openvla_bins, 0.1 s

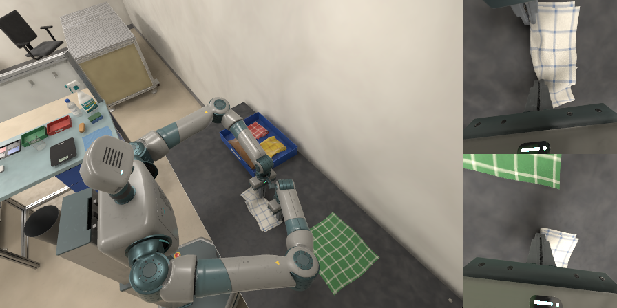R 238 314 1183, 5 67 74, -86 41 -30, 2. L 163 220 1274, 6 67 74, -86 41 -30, 2. Base. Camera 1150, -13 -63 -77

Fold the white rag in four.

127 126 125 129 129 127 0 127 126 125 129 130 126 0 128 128 128
